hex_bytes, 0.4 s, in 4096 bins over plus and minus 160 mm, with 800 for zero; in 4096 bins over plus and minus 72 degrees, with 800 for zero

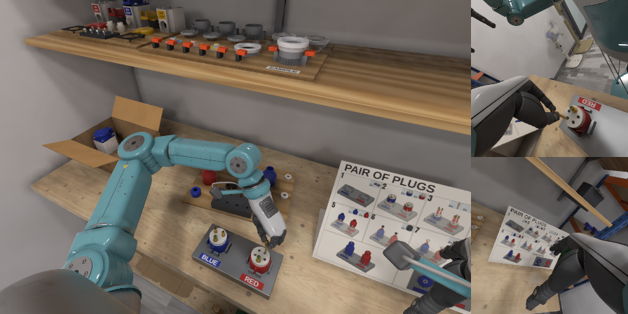R 267 326 121, 1 99 14, 80 -10 60, 96, tips 15 -12 123, 21 106 124, 4 106 125. L 80 530 297, 4 100 0, -62 2 78, 0, tips 15 -36 124, 16 -55 126, 7 -44 66. Base. Camera 668, 0 65 76, 100 0 0

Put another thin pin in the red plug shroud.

800800800800800800000800800800800800800800800800800800819800800800FFB800800800800800800800800800800800800
